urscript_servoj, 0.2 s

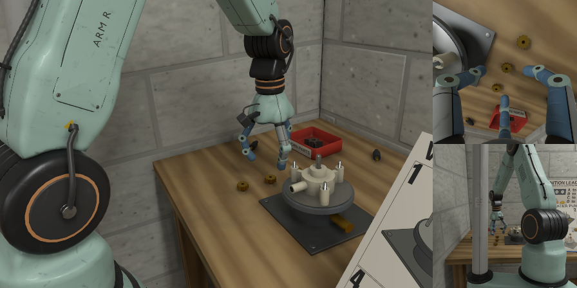R joints -35 18 112 -8 44 -54, 352 254 72, 0 -1 -100, -8 100 -1, 72, tips 0 -44 146, 38 22 146, -38 22 147. Torso joints 264. Base. Camera 119 -375 421, 16 89 -42, 97 -21 -9
servoj([-0.6156, 0.3196, 1.9484, -0.1338, 0.7604, -0.9426])
rq_move(126)
set_thumb([0.000, -0.044, 0.146])
set_index([0.038, 0.022, 0.146])
set_middle([-0.038, 0.022, 0.147])
set_torso([0.264])
set_base([0.000, 0.000, 0.0000])

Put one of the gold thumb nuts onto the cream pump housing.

servoj([-0.6232, 0.3335, 1.9513, -0.1418, 0.7435, -0.9513])
rq_move(125)
set_thumb([0.000, -0.045, 0.146])
